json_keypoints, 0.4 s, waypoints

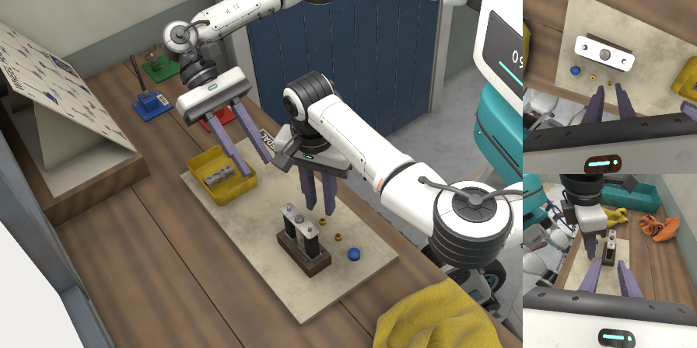R 555 -123 154, -25 75 -62, 95 33 0, 36. L 460 -57 69, -1 0 -100, 73 -69 -1, 26. Camera 635 570 876, -8 -67 -73, -95 27 -14
{"right": {"points": [585.3, -212.7, 228.2, 528.3, -132.3, 154.2, 581.4, -114.1, 154.4]}, "left": {"points": [461.1, -56.7, 189.5, 476.5, -72.4, 69.3, 443.3, -41.1, 69.6]}}

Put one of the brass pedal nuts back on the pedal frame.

{"right": {"points": [585.3, -212.4, 228.1, 528.2, -132.1, 154.1, 581.3, -113.8, 154.3]}, "left": {"points": [460.7, -56.4, 148.0, 477.1, -71.5, 27.9, 443.1, -41.1, 28.1]}}
